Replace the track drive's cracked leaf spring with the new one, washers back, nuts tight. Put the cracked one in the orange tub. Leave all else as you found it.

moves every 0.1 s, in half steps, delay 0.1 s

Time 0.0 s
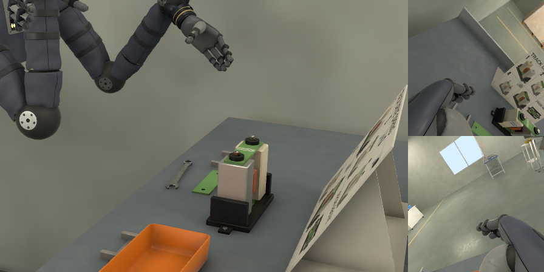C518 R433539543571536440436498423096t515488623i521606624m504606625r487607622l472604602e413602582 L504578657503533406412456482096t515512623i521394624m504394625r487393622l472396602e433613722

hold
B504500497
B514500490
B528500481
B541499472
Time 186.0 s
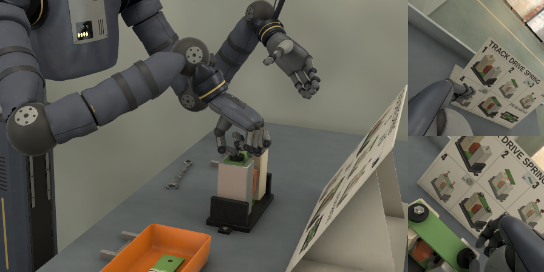C518 R520609546499600500598501480009t514530607i518564608m507544574r490540566l479539560e426590524 L548578597478533408410456506096t515512623i521394624m504394625r487393622l472396602e496613679

R497498542t505501499
R484500537t507502498 L503500507
R475500509
R476500480t500501500 L500500500
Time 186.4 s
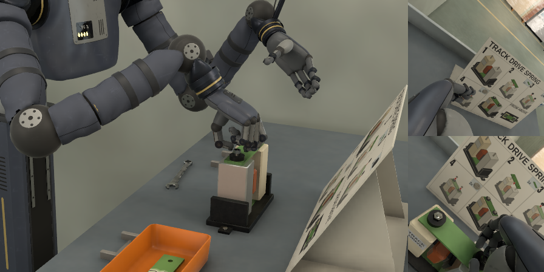C518 R518609553500600500598500481008t518530606i518563608m507544574r490540566l479539560e427591526 L549578598478533408410456506096t515512623i521394624m504394625r487393622l472396602e496613679

R482500463
R491500459t499500500
R504502462t499500500 L500500500
R521500478 L498500498
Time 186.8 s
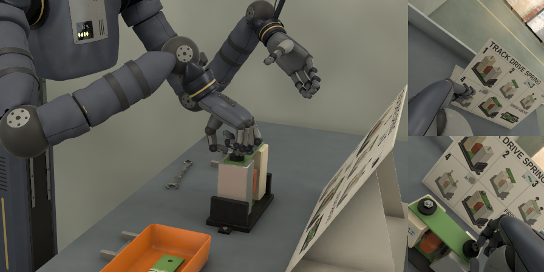C518 R515609546500600500598500481008t518531606i518564608m507544574r490540566l479539560e422591523 L549578598478533408410456506096t515512623i521394624m504394625r487393622l472396602e496613679

R529498498
R526500520
R517500534e523498509 L502500502
R507498541t502501500
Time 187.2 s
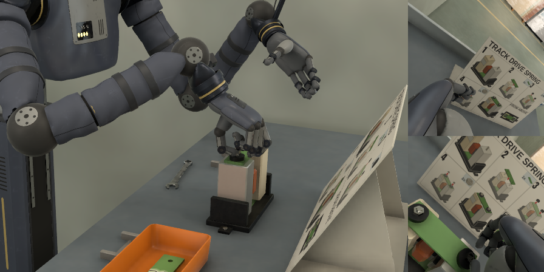C518 R520609546499600500598501480010t514529607i518564608m507544574r490540566l479539560e426590524 L548578597478533408410456506096t515512623i521394624m504394625r487393622l472396602e496613679

R497498540t505502499
R484500535t507503498 L503500507
R475502509t503502499
R474500480t500501500 L500500500
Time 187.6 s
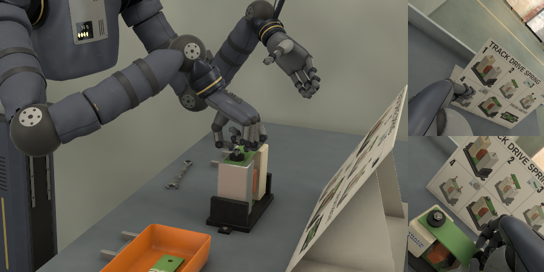C518 R518609553500600500598500481008t518530606i518563608m507544574r490540566l479539560e427591525 L549578598478533408410456506096t515512623i521394624m504394625r487393622l472396602e496613679

R480498463t499500500
R490500461 L497500495
R506502462
R521502478
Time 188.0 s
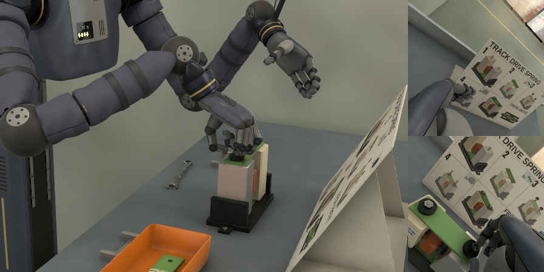C518 R515609546500600500598500481008t518531606i517565608m507544574r490540566l479539560e422590522 L549578598478533408410456506096t515512623i521394624m504394625r487393622l472396602e496613679

R529500498
R526500520 L502500502
R517498534
R507498543
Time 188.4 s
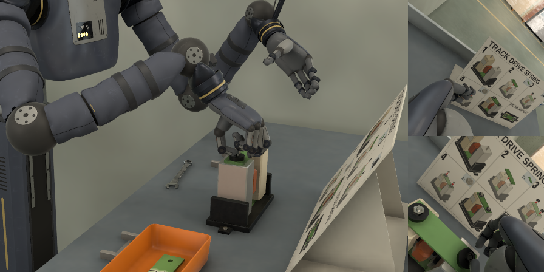C518 R520609546499600500598501480009t514530607i518564608m507544574r490540566l479539560e426589524 L548578597478533408410456506096t515512623i521394624m504394625r487393622l472396602e496613679

R497500542
R484500537t507501499
R477500511t504501499
R476500480t501500500
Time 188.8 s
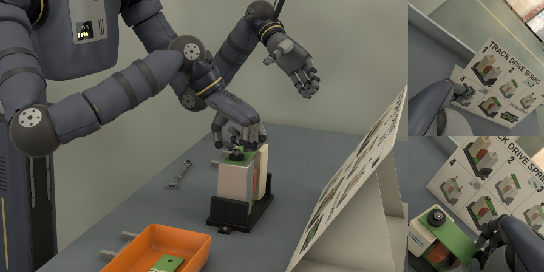C518 R518609553500600500598500481008t518530606i518563608m507544574r490540566l479539560e426591525 L549578598478533408410456506096t515512623i521394624m504394625r487393622l472396602e496613679

R482500461t499500500
R491500459
R504500462 L500500498
R521500478
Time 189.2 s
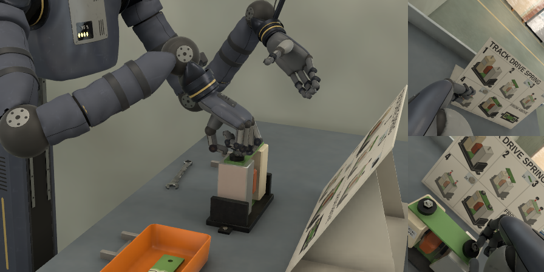C518 R515609546500600500598500481009t518530606i518564608m507544574r490540566l479539560e422590523 L549578598478533408410456506096t515512623i521394624m504394625r487393622l472396602e496613679

R529500498
R526500522 L502500502
R517498534
R507498541
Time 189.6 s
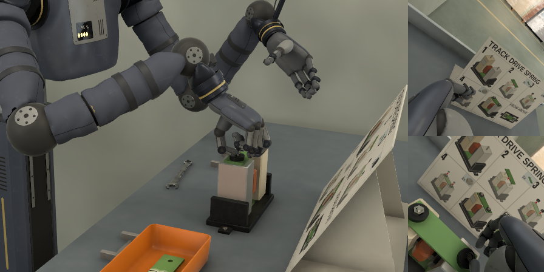C518 R520609546499600500598501480009t514529607i518564608m507544574r490540566l479539560e426590524 L548578597478533408410456506096t515512623i521394624m504394625r487393622l472396602e496613678

R497500542
R484500537t507502498 L503502507
R475500509t503502499 L505502507
R476500480t500501500
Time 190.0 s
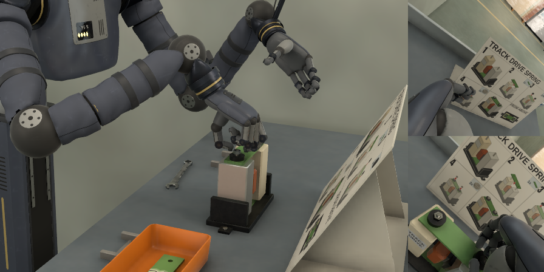C518 R518609553500600500598500481008t518530606i518563608m507544574r490540566l479539560e427591526 L549578598478533408410456506096t515512623i521394624m504394625r487393622l472396602e496613679

R482500463 L495498493
R491500459t499500500
R504502462
R521500478
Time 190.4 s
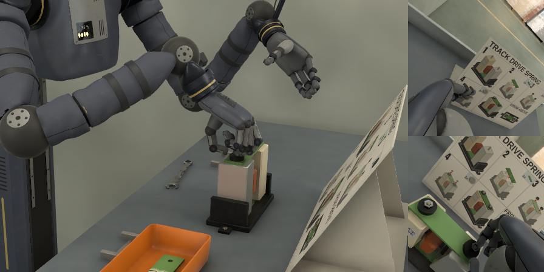C518 R515609546500600500598500481008t518531606i518564608m507544574r490540566l479539560e422591523 L549578598478533408410456506096t515512623i521394624m504394625r487393622l472396602e496613679

R526498492
R516500500
R506500501
hold
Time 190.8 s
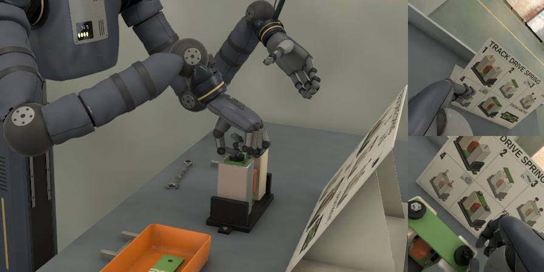C518 R519609544500600500598500480008t518531606i518563608m507544574r490540566l479539560e424590523 L549578597478533408410456506096t515512623i521394624m504394625r487393622l472396602e496613679

hold
R505500515
R512500529
R510498539e519500508
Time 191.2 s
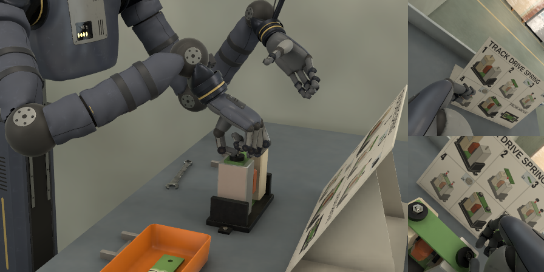C518 R520609545500600500598500480008t516530606i518563608m507544574r490540566l479539560e425590524 L548578597478533408410456506096t515512623i521394624m504394625r487393622l472396602e496613679

R505500544t504500500 L502500502
R491500539t506501499
R479500522t505502498 L505502507
R473500492t501501499 L502500502
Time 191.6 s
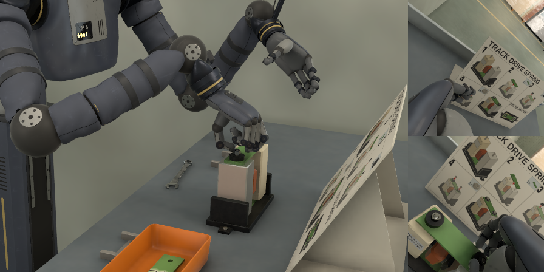C518 R518609553500600500598500481009t518530607i518563608m507544574r490540566l479539560e427591525 L549578598478533408410456506096t515512623i521394624m504394625r487393622l472396602e496613678

R478498469t499500500
R486500460 L497498495
R497502460
R513502470 L498500498
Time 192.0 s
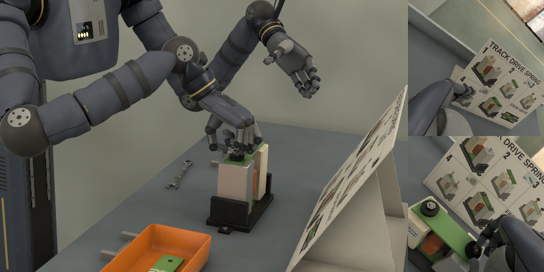C518 R515609547500600500598500481009t518530606i517566608m507544574r490540566l479539560e423590523 L549578598478533408410456506096t515512623i521394624m504394625r487393622l472396602e496613679

R528500486
R530500511 L500500502
R520500529
R510500539 L502500502
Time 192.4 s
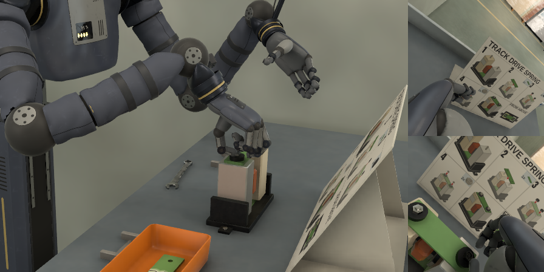C518 R520609545499600500598501480009t516530607i518564608m507544574r490540566l479539560e425589523 L548578597478533408410456506096t515512623i521394624m504394625r487393622l472396602e496613678

R503498544
R489500539t507502499
R479500522 L507502508
R475502494t501501499
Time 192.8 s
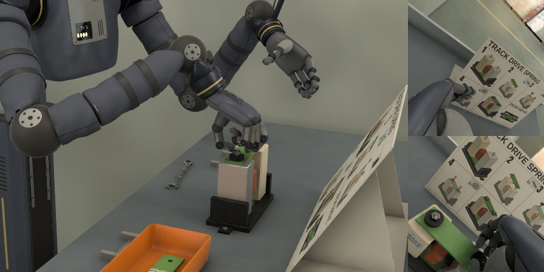C518 R518609552500600500598500481008t518530606i518563608m507544574r490540566l479539560e427591526 L549578598478533408410456506096t515512623i521394624m504394625r487393622l472396602e496613678

R478500470t499500500 L495498495
R486500460
R498500461i500499500
R513500470 L500500500
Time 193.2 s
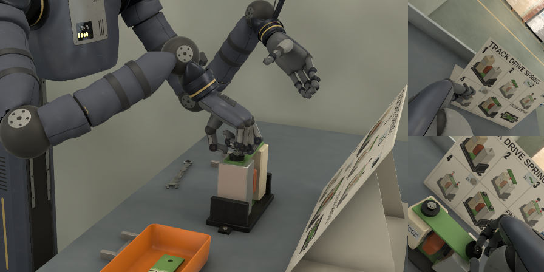C518 R515609547500600500598500481009t518531606i517566608m507544574r490540566l479539560e423591523 L549578598478533408410456506096t515512623i521394624m504394625r487393622l472396602e496613679

R527498488
R528498510
R521500527 L502502502
R510500539 L502500502
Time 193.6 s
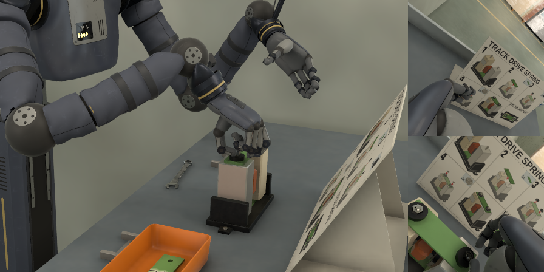C518 R520609545500600500598500480009t515530606i518564608m507544574r490540566l479539560e425590524 L548578597478533408410456506096t515512623i521394624m504394625r487393622l472396602e496613678

R502500546
R489500543t508500500
R476502536 L504500509
R477502503t506501499
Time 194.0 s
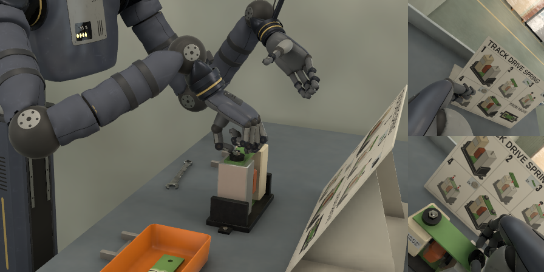C518 R518609552500600500598500481009t516530607i518564608m507544574r490540566l479539560e427591525 L548578597478533408410456506096t515512623i521394624m504394625r487393622l472396602e497613678

R481500473t501500500
R487500458t499500500e478488481 L495500493
R495502458
R512502466 L497500497
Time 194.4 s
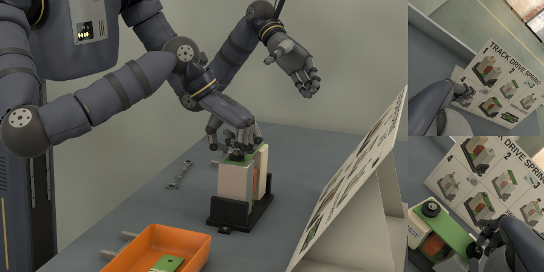C518 R515609547500600500598500481010t518530606i517566609m507544574r490540566l479539560e423591523 L549578598478533408410456506096t515512623i521394624m504394625r487393622l472396602e496613679

R528498486i500498499
R528498510
R522500530 L503500503
R510500537 L502500502
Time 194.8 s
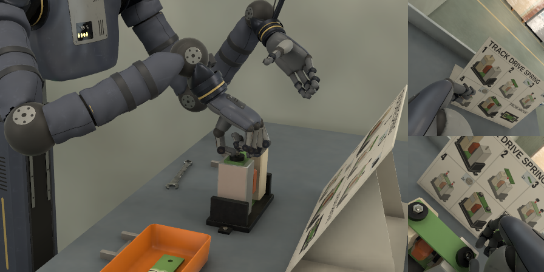C518 R520609545499600500598500480009t515529607i518563607m507544574r490540566l479539560e425589523 L548578597478533408410456506096t515512623i521394624m504394625r487393622l472396602e496613678

R503500544
R489500541t507502499
R478500526t507503498 L505502507
R475502494t502501499
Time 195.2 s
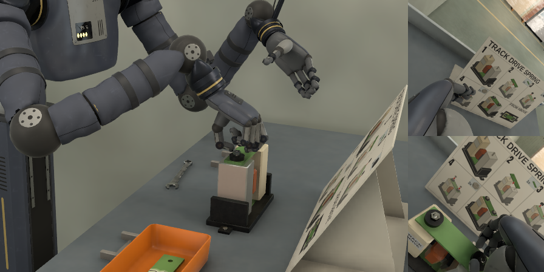C518 R518609552500600500598500481008t518530606i518563607m507544574r490540566l479539560e427591525 L548578598478533408410456506096t515512623i521394624m504394625r487393622l472396602e496613678

R478500469t499500500 L497498495
R486500460
R495502458i500498500
R511502468 L498500498
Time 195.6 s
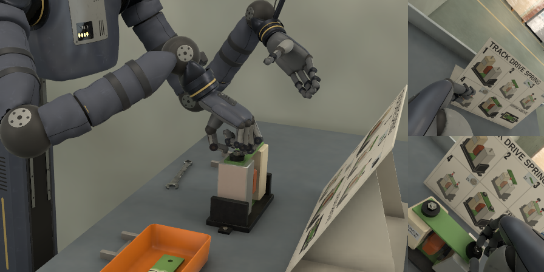C518 R515609547500600500598500481009t518531606i517566608m507544574r490540566l479539560e423591523 L549578598478533408410456506096t515512623i521394624m504394625r487393622l472396602e496613679

R528500486
R530498511
R522500530 L503500505
R510500539
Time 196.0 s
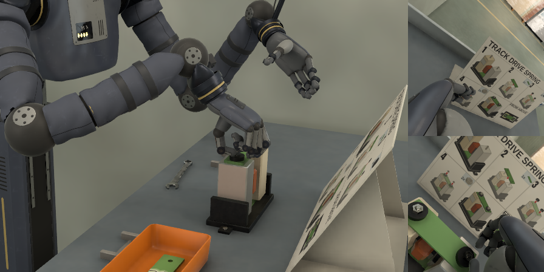C518 R520609545499600500598500480009t515530607i518563608m507544574r490540566l479539560e425590524 L548578597478533408410456506096t515512623i521394624m504394625r487393622l472396602e496613678

R503500544
R490500543
R479500528t508502499 L505502507
R475502494t502501500
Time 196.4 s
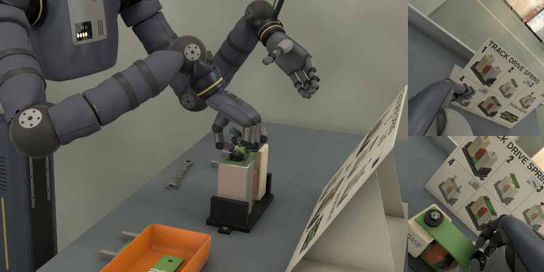C518 R518609553500600500598500481008t517530606i518563608m507544574r490540566l479539560e427591526 L548578598478533408410456506096t515512623i521394624m504394625r487393622l472396602e497613678

R478500469 L497498495
R486500460t499500500
R495500458t499500500
R511502470
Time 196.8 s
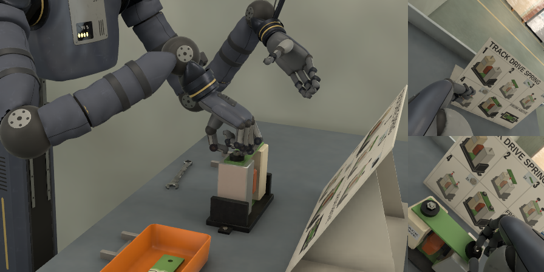C518 R515609547500600500598500481009t518531606i518566609m507544574r490540566l479539560e423591523 L549578598478533408410456506096t515512623i521394624m504394625r487393622l472396602e496613679

R527500488 L498500500
R530498511
R522500530 L502502502
R510500539
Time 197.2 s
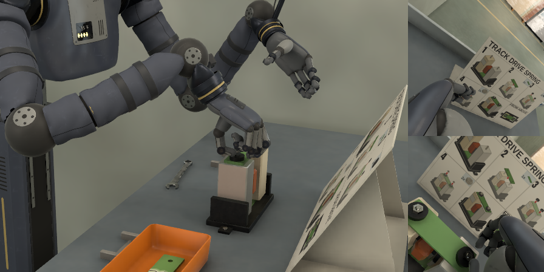C518 R520609545499600500598500480010t515529607i518563608m507544574r490540566l479539560e425590524 L548578597478533408410456506096t515512623i521394624m504394625r487393622l472396602e496613678

R503500544
R489500539t507502499e500502502
R479500522t505503498 L505500505
R473502492t501501499 L502500502
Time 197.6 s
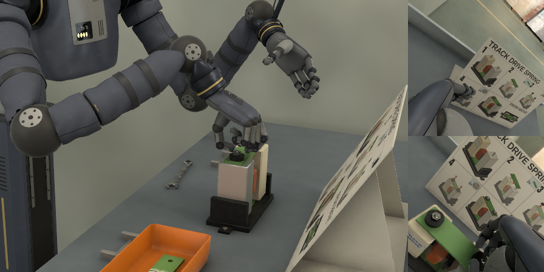C518 R518609553500600500598500481008t518530607i518563608m507544574r490540566l479539560e427591525 L549578598478533408410456506096t515512623i521394624m504394625r487393622l472396602e496613679

R478500470t499500500 L497498495
R486500460
R497502458i500498499
R511502468i500496498
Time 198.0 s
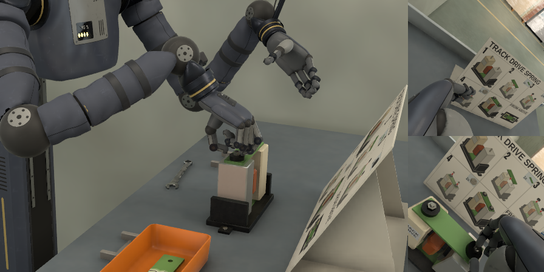C518 R515609547500600500598500481009t518531606i518566609m507544574r490540566l479539560e423590523 L549578598478533408410456506096t515512623i521394624m504394625r487393622l472396602e496613679

R528500486
R530500511 L500500502
R522498530
R510498539i500501500
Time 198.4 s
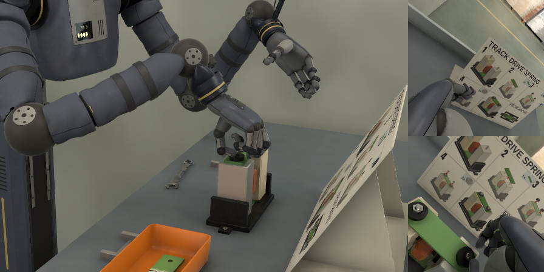C518 R520609545499600500598500480010t515529607i518563607m507544574r490540566l479539560e425589523 L548578597478533408410456506096t515512623i521394624m504394625r487393622l472396602e496613678

R503500544
R489500539t507503498
R478500524t507503498 L505502507
R475502494t502501499
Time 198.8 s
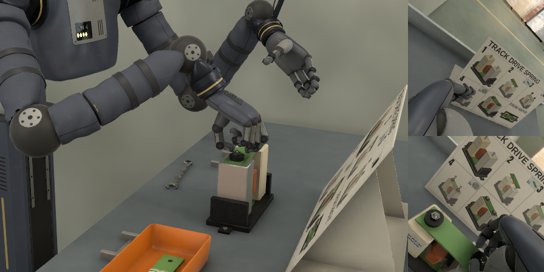C518 R518609552500600500598500481008t518530606i518564607m507544574r490540566l479539560e427591525 L548578598478533408410456506096t515512623i521394624m504394625r487393622l472396602e496613679

R477500472t499500500 L497498495
R485500476
Ri500498500
Ri500495499 L500500500
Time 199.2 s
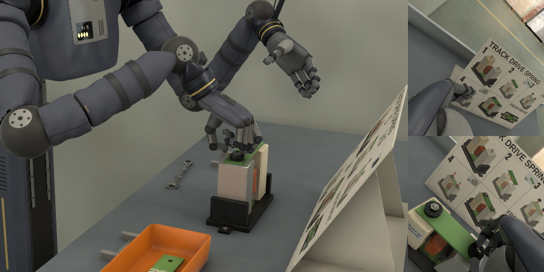C518 R515609549500600500598500481010t518531606i518568609m507544574r490540566l479539560e423591523 L549578598478533408410456506096t515512623i521394624m504394625r487393622l472396602e496613679

Ri500494499
R495502495
R496502483i501493498
R499502469
